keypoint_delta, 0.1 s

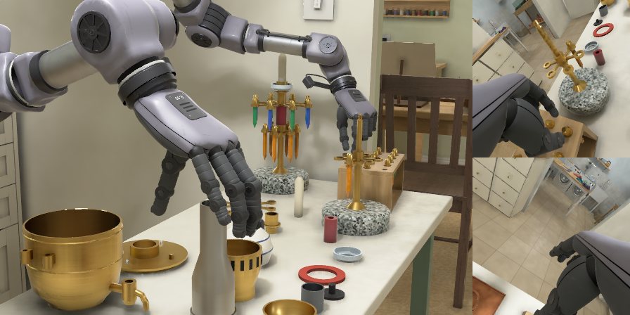R -33 235 771, 0 100 0, 88 0 -47, 96, tips 15 -12 123, 26 105 124, 5 106 125, -16 106 122, -40 102 103. L 277 355 1710, 0 100 0, -48 0 88, 12, tips 15 -27 124, 22 -66 126, 5 -43 74, -11 -40 66, -27 -38 59. Base. Camera 506, 0 22 98, 100 -1 0

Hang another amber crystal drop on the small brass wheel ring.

R500500500 L500504500503501497499501505t500500500i501500500m500500500r500500500l500500500
